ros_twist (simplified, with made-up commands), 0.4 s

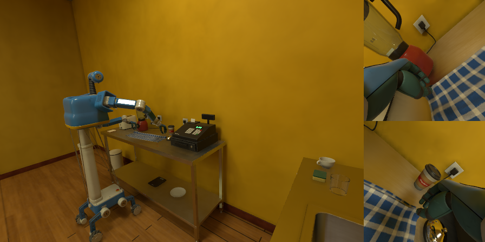R 663 -366 61, 11 0 -99, 99 -8 11, 11, tips 15 33 124, 21 60 125, 4 59 126. L 582 142 61, 16 2 -99, -97 -15 -17, 10, tips 15 -34 125, 21 -60 125, 4 -59 126. Base. Camera -688 -1903 656, 72 65 -22, 66 -75 -6

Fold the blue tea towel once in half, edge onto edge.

right_twist: {linear: {x: 0.008, y: 0.005, z: -0.011}, angular: {x: 0.03, y: 0.10, z: -0.69}}
right_gripper: {position: 0.000}
right_thumb: {thumb_x: 0.000, thumb_y: 0.011, thumb_z: 0.000}
right_index: {index_x: 0.000, index_y: -0.014, index_z: 0.000}
right_middle: {middle_x: 0.000, middle_y: -0.015, middle_z: 0.000}
left_twist: {linear: {x: 0.019, y: 0.002, z: -0.012}, angular: {x: 0.01, y: -0.07, z: 0.02}}
left_gripper: {position: 0.000}
left_thumb: {thumb_x: 0.000, thumb_y: -0.014, thumb_z: 0.000}
left_index: {index_x: 0.000, index_y: 0.014, index_z: 0.000}
left_middle: {middle_x: 0.000, middle_y: 0.015, middle_z: 0.001}
cmd_vel: {linear: {x: 0.000, y: 0.000}, angular: {z: 0.000}}
